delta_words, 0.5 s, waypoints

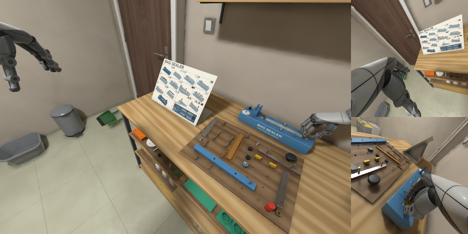R 632 485 440, -3 100 3, -79 -4 61, 10, tips 16 35 134, 26 62 135, 7 62 135, -11 43 69. L -374 156 356, 0 100 0, -6 0 -100, 104, tips 9 10 133, 25 -112 135, 6 -113 135, -11 -113 131. Base. Camera 570, 0 65 76, 100 0 0

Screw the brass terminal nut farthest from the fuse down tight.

R near 1 cw 41 tipright 1 close 10t500509497i499494498m499496498r500501494 L near 1 B500500500
